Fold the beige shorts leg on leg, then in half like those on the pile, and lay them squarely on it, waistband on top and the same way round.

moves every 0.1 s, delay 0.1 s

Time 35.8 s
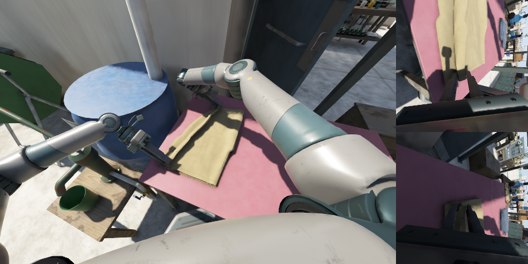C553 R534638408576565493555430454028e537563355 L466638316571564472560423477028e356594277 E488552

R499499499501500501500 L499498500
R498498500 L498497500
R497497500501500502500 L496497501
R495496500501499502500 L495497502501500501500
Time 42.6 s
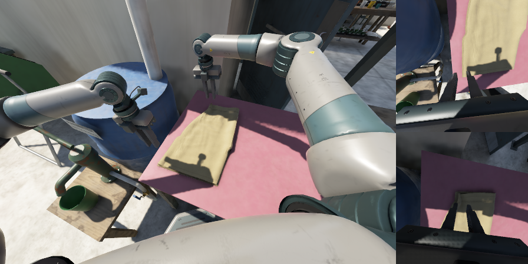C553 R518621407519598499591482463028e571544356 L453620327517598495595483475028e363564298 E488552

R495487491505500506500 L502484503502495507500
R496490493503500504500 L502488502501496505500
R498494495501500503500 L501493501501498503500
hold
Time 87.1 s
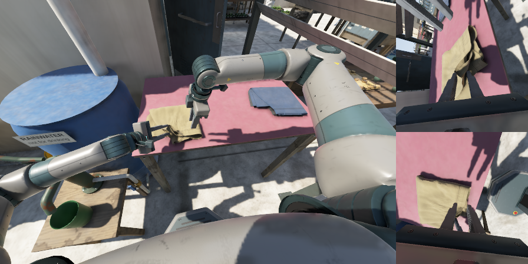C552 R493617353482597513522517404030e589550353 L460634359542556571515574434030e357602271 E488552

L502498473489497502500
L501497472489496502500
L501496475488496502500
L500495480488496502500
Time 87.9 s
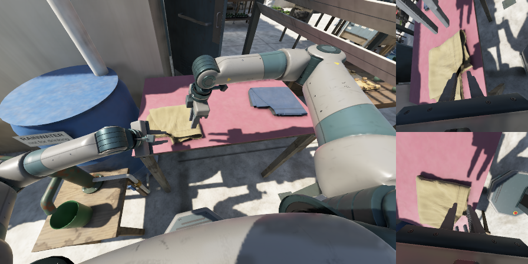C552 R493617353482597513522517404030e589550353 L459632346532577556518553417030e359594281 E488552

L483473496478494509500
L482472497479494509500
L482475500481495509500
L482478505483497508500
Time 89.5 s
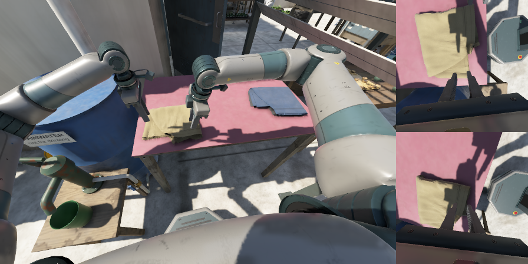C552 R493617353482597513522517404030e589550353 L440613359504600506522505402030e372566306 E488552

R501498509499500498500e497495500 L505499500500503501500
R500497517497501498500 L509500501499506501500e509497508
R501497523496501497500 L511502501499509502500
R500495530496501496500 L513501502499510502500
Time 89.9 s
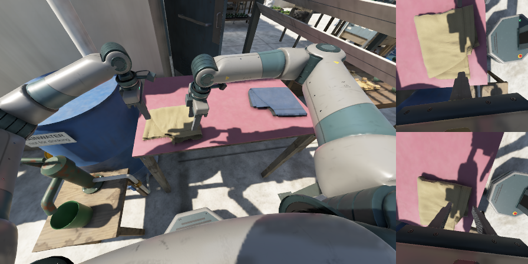C552 R493617355484598513522516404063e589550353 L441614360504600506520505402000e373566307 E488552

R499496533495501496500 L515503502499512502500
R498497535495501496500 L515505502498512501500
R497497536495501496500 L516506502498512501500
R497498536495501496500 L516507502498512502500e516494512
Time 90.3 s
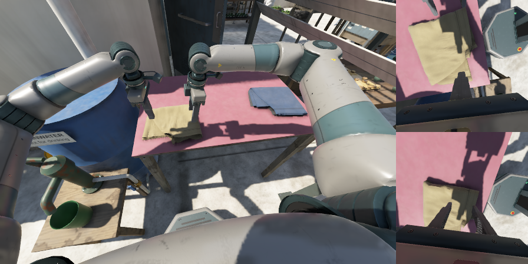C553 R493615366488599507521509403063e585548354 L446614361502600504507503400000e377565311 E488552

R496499537495501496500 L517508502498512502500e516490512
R495501538496501496500 L517508502499512502500e515490511
R494503540496501496500 L517510502499512501500
R491510544496501496500 L518515503500512500500
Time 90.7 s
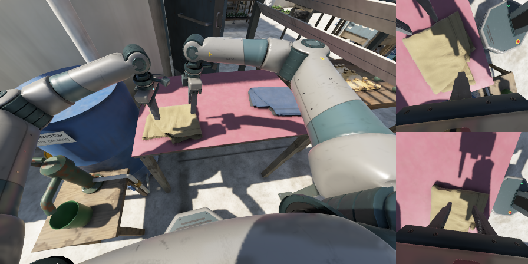C553 R491615379493600500520501402063e577548355 L451617362500600501493501400000e382562314 E488552

R488515548496500496500 L519519504500512500500
R486522548496500496500 L520524503500512500500
R487524545496500496500 L519526503500512500500
R489523536496500497500 L516526502500512500500
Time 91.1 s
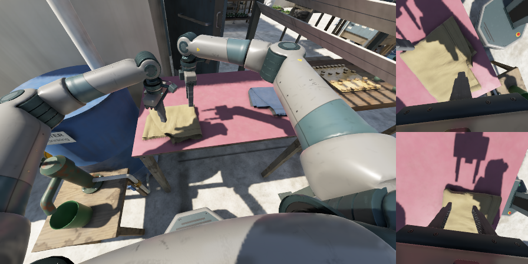C553 R488619395498600494520494402063e562551357 L458622363500600500478500402000e388565317 E488552

R492520526497500497500 L511524501501511500500
R496515514 L506522499501508499500
R498511505 L503520499
R500508500 L501518498500501500500
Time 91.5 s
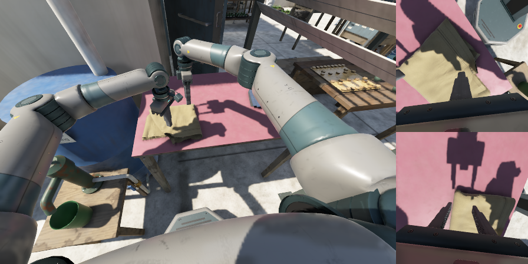C553 R484627407502599487519487403063e545555356 L463633364500600500464500407000e392570318 E488552

R500507499 L501518498
R501505499 L501516497
R501503499500500500500 L500514497
R500501499 L499510497
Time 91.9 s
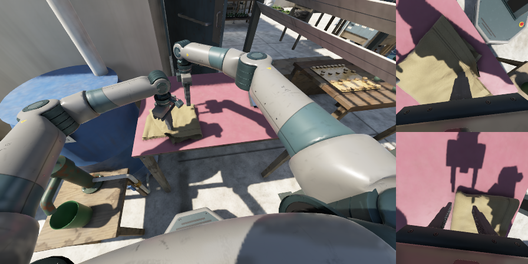C553 R484630408502599488519488403063e544557356 L463639364500600500463500407000e392574318 E488552

L499507497
hold
hold
hold
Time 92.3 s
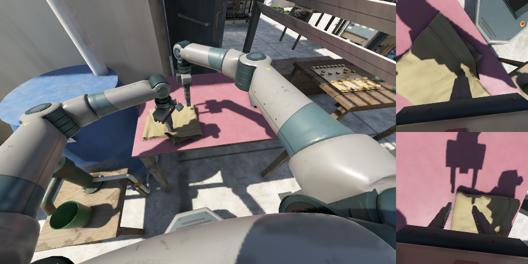C553 R484631408502599488519488403063e544557356 L463642363500600500463500407000e392575317 E488552

hold
hold
L500500499
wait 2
L499500497500500500518
L498501495
L497501493
L498501493
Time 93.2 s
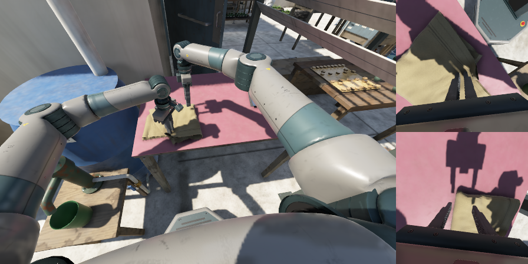C553 R484631408502599488519488403063e544557356 L463643362500600500463500407018e391576317 E488552

hold
L499501496
hold
hold
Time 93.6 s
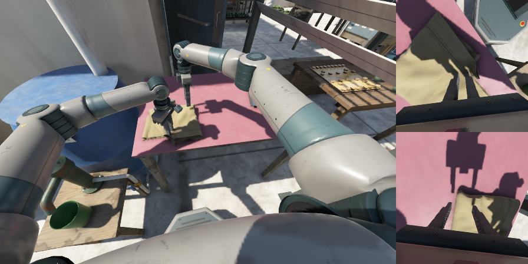C553 R484631408502599488519488403063e544557356 L462643361500600500463500407018e390576316 E488552

hold
L499501496501500499522
L498501493502500499500
L497501491504500499500
L497501491504500499500
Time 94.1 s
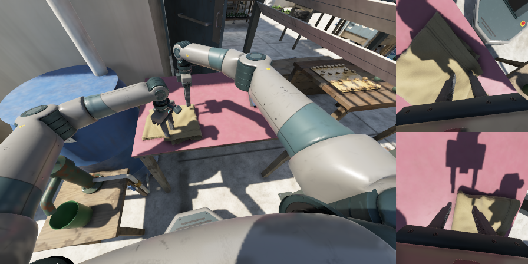C553 R484631408502599488519488403063e544557356 L462643360500600501463501407040e388576315 E488552

hold
hold
hold
hold
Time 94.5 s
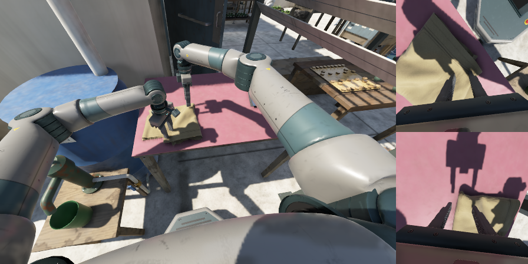C553 R484631408502599488519488403063e544557356 L461643358502600505463505407040e386577314 E488552

L499501496500500499524
L498501493501500499500
L497502491502500499500
L497501492
L498501493501500500500
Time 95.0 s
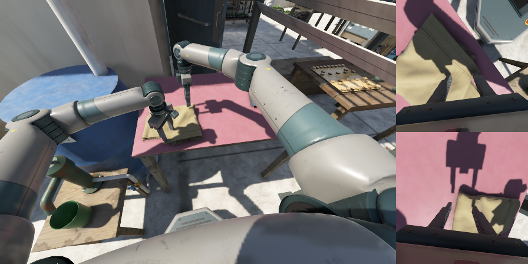C553 R484631408502599488519488403063e544557356 L460643357503600506463506407064e384578312 E488552

hold
hold
hold
L500493499
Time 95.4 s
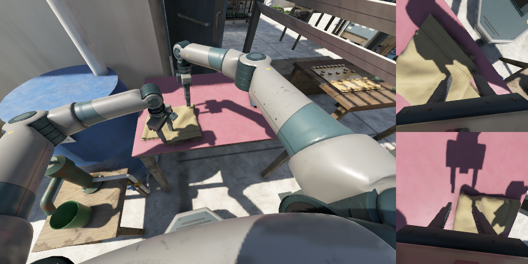C553 R484631408502599488519488403063e544557356 L460643356503600508463508408064e383578311 E488552

L500486498499500501500
L500476499498499501500e502483506
L499469501497497501500
L492468509497492501500
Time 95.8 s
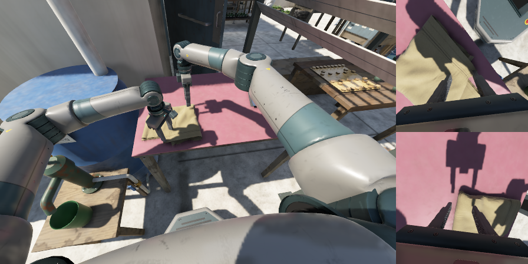C553 R484631408502599488519488403063e544557356 L460641355502600507463507407064e383575312 E488552

L484471519497488501500
L476477528497486501500
L472483533497486500500
L472487537498487500500
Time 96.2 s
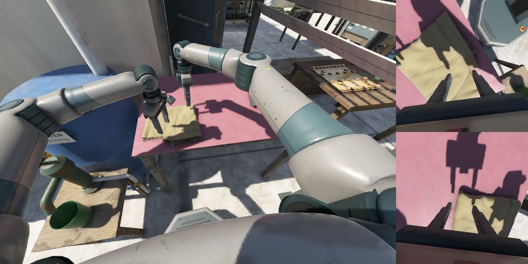C553 R484631408502599488519488403063e544557356 L455630361501600503474503403064e383568314 E488552

L472490538498487501500
L474494539497486501500
L475498540496485501500
L477502541495484500500
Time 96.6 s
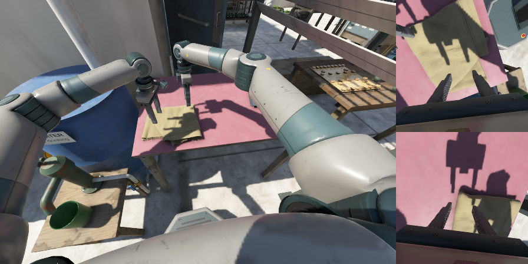C553 R484631408502599488519488403063e544557356 L445626374500600499490499401064e385565315 E488552

L479504541495485500500
L482507539495486500500
R501499498 L485508535496487501500
L488508528497489501500
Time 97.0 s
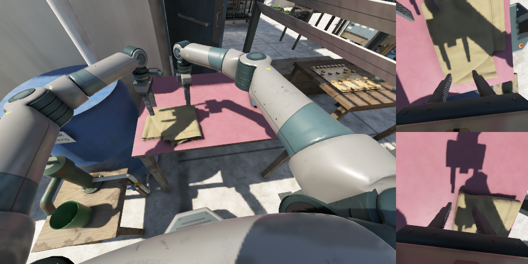C553 R484631408502599488519488403063e544557356 L438628388502600492508492401064e393565320 E488552

L492506521498492501500
L495504512
hold
hold
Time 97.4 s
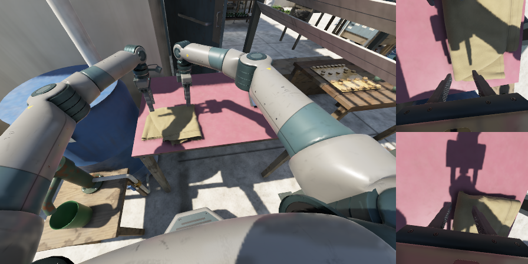C553 R484631407502599488519488403063e544557356 L434630397503599488519487403064e403564324 E488552

hold
R501502499500500500497 L501502499500500500497
R500506499 L501506500
R500511499500501500500 L502510501500501500500
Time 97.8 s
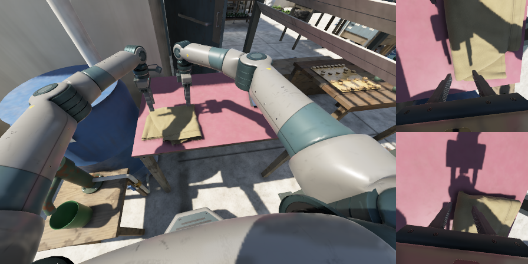C553 R484631408502599488519488403060e544557356 L434631397502599488519488403063e404564324 E488552

R500514499 L501514501
R500517499 L501517501
R499519499500501500500 L501519501500501500500e513507503
R499519499500502500500 L502519501500502500500
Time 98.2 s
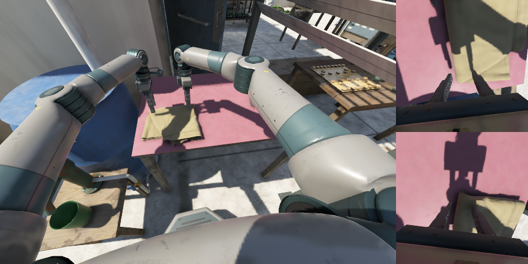C553 R484636408502599488518488402060e543560356 L434636398502599488518488402061e405567325 E488552

R500518499 L502518501
R500514499 L502515500
R501511499 L501510500
L500505500
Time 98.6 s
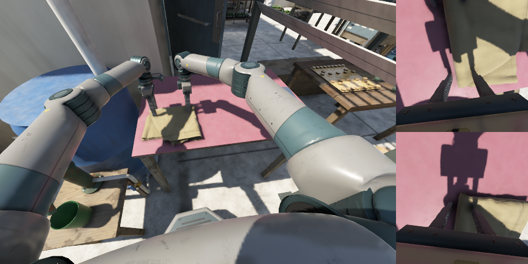C553 R484643408502599487517487402060e542564355 L435643399502599488517487402061e408569325 E488552

hold
R500500498
hold
hold
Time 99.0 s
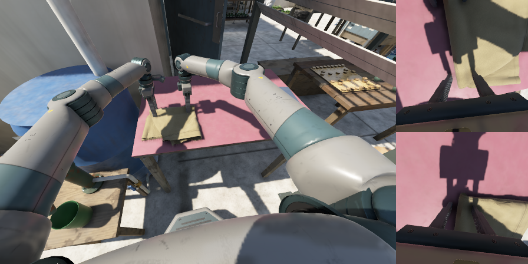C553 R484644408502599487517487402060e541565355 L435644399502599488517487402061e409570326 E488552

R501500497500500500496 L501500497500500500496
R501500495 L501500495
R502500494499500500496 L501500493499500500500
R502500493 L501500493499500500496
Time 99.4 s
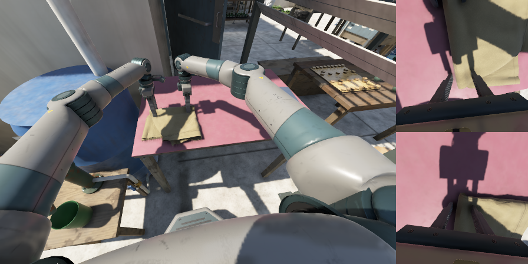C553 R484644407502599487517487402053e541565355 L435644399502599487516487402057e409570325 E488552

R501500495499501500496
R501500496 L501500496500500500496
R501500498500500500496
L500500498500500500496
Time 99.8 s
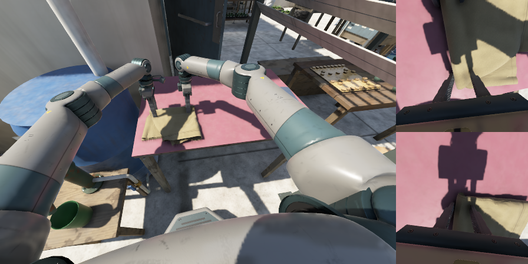C553 R484644406502599486516486402048e542565355 L435644397502599486516486402049e408571325 E488552

hold
L500500499500500500497
R500500498500500500496
R501500497499500499500 L501500498499500500496
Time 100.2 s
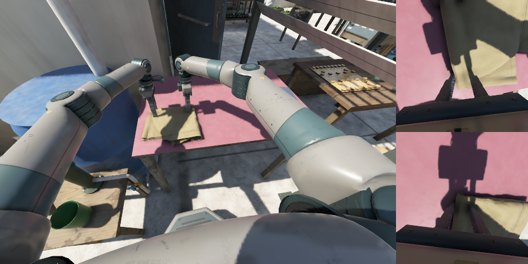C553 R484644406502599486517486402041e542565356 L435644397502599486516486402043e408571325 E488552

R501500496498500499496 L501500496498500500500
R501500494497500499500 L501500495497500499496
R501500494497500500496 L501500494
L501500495498500500496
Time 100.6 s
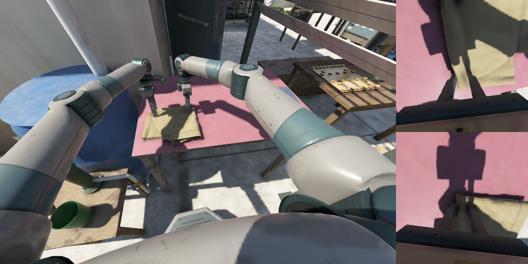C553 R484644405503599483516483403034e541565355 L435644396503599483516483403035e409570326 E488552

R501500496499500500496
L501500497500500500496
R501500498500500500497
hold
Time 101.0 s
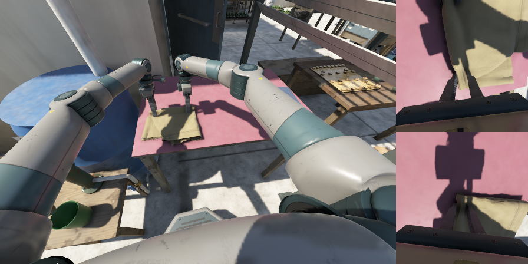C553 R484644404503598482516482403029e541565355 L435644396503598482516482403029e410571326 E488552

hold
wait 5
R501501497500501500494 L500500497499500500494
R501500495 L500500496
R501500494499500499494 L501500494499500500494
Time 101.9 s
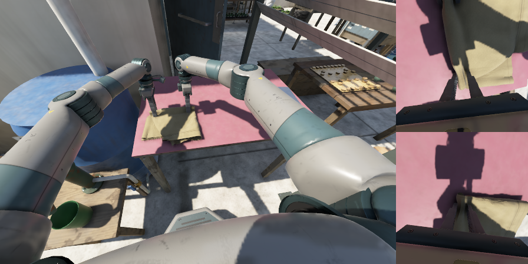C553 R484644404503598482516482403025e541565355 L435644396503598482516482403025e409571325 E488552

R501501494 L501500494499500500500
R501501496499500500495 L500501495499500500497
hold
hold
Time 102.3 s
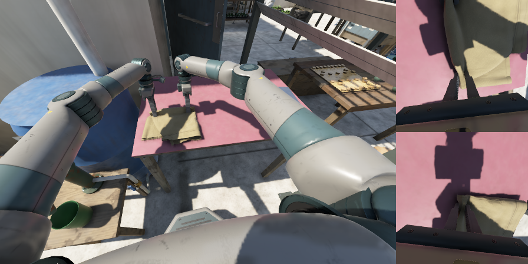C553 R484643403503598481516480403019e541565355 L436644395504598481516481403019e409571325 E488552

R501502498
hold
R501502498500500499490 L500501497499501500491
R501502498500500499490 L500501497499500500491
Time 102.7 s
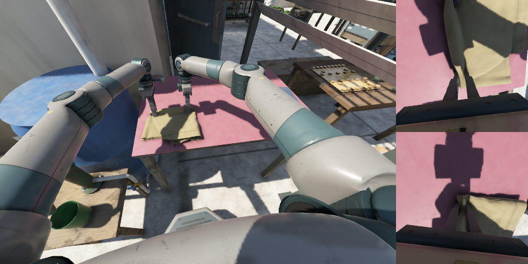C553 R484643403503598480516480403016e542565355 L436643394504598481516481403014e409571325 E488552

R501502498500500500492 L500502497500500501493
R501502498500500500492 L500502497500500501493
R501502498500500500493 L500502496500500501494
R501502498 L500502496500500500494
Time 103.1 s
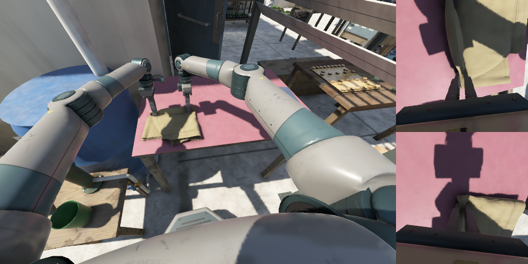C552 R484643403503598480516480403015e541565356 L436643394503598481516480403012e409571326 E488552

R501502497 L500502496500500500494
hold
hold
R502503498
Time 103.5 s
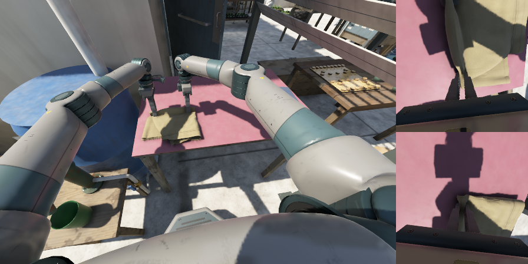C552 R484643402503598480517480404014e542565356 L436643394503598481516481403012e408571325 E488552

L499503497
hold
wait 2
R501498498 L499498496
R502493497 L500492496
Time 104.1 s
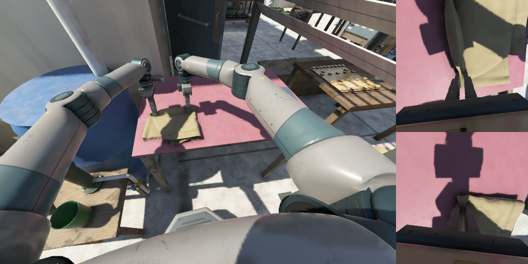C552 R484643402503598480517480404014e542565356 L436643394504598481516481403012e408571325 E488552

R502485495 L500484494
R502478494502501500500 L500477493
R502470492 L500470491
R502467490 L501466490e491483498
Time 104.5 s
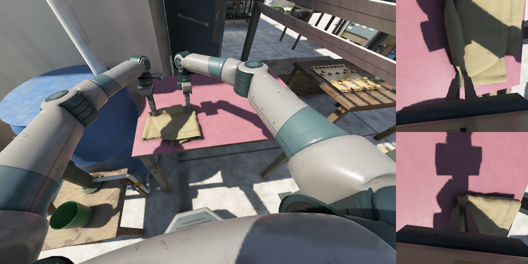C553 R485640401503598480516480403013e545562356 L436640392503598481516481403011e405569324 E488552

R502465488500500500500 L502465488
R503466487 L502467487500500500500
R503469486 L502470486
R502472486 L502473486
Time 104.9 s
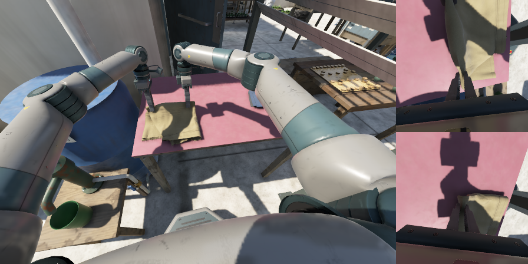C553 R485628398503598482516481403013e550556357 L436628389503598481516481403011e400564323 E488552

R502478488 L501477487
R502483490 L501483490
R502490494 L501489493
hold
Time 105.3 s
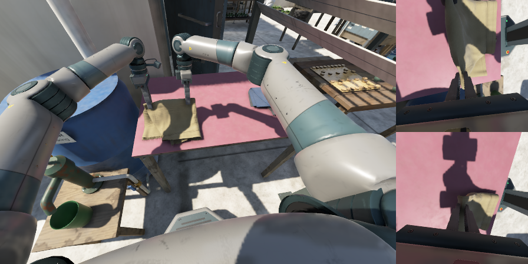C553 R486620394503598482516481403013e554552357 L437620385503598482516481403011e396561322 E488552

hold
hold
hold
R501493496 L500494496
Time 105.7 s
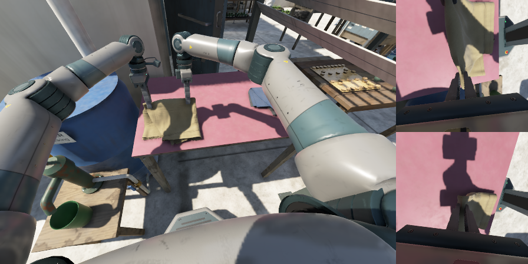C553 R486619393503598481516481403013e555551357 L437619384503598481516481403011e395560321 E488552

R501486493499500500500 L501487493e498487500
R502477489 L501477489499500500500
R503470486498500499500e499494500 L502470486498500500500e496470499
R504464484498499499500e502481499 L503465483e495467497
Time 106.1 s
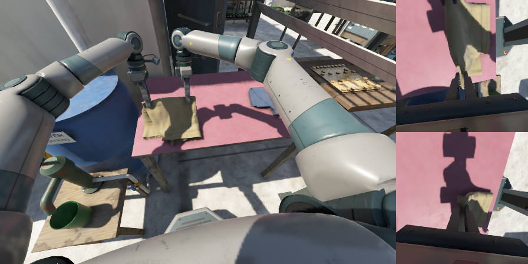C553 R486614391503598480516480403013e556550357 L437614382503598481516481403011e394557321 E488552

R504462482497499499500 L504461481497499500500e497463498
R504460481497499499500 L504460479497499499500e495465495
R504460480497499500500e502476497 L504460478496499499500e496464495
R506460481496498500500e502471496 L506460478496498499500e499464495
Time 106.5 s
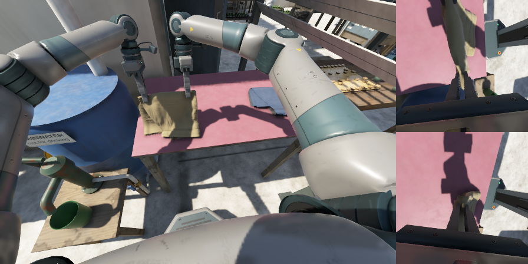C553 R487601385504597478517477404013e558542357 L439601376504598478517478404011e391544319 E488552

R508458482496498499500e502465495 L509458477496498499500e502463495
R511458482495497499500e502464494 L512458476495497499500e505464495
R513458483495496499500e502465492 L514458475495496499500e505469496
R515462483495495499500e504467492 L516462475495495499500e505481498
